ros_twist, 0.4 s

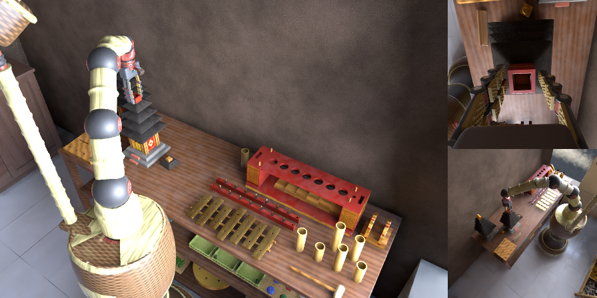R 654 309 372, 0 -1 -100, 98 -22 0, 54. Base. Camera -624 -692 1422, 68 29 -67, 37 -93 -2

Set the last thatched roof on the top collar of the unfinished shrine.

twist: {linear: {x: -0.014, y: -0.052, z: 0.090}, angular: {x: 0.00, y: 0.00, z: 0.00}}
gripper: {position: 0.051}
cmd_vel: {linear: {x: 0.000, y: 0.000}, angular: {z: 0.000}}
